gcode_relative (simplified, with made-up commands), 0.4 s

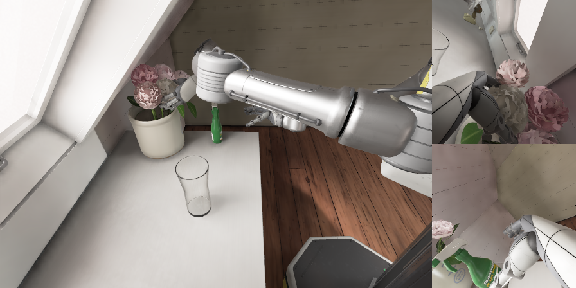R 697 -75 133, 70 68 -23, 69 -72 0, 104, tips 9 -10 133, 25 112 135, 6 113 135, -11 113 131. L 855 241 342, 93 26 -27, 35 -87 35, 94, tips 9 6 134, 25 -104 136, 6 -105 135, -11 -98 131. Camera 101 659 755, 58 -50 -64, -70 -72 -7

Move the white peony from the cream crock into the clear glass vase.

T2 G91 G1 X-37.3 Y-23.8 Z35.0 A8.7 B-7.4 C-5.5 S77.1
T2 M100 (thumb) -0.5 0.6 -1.0
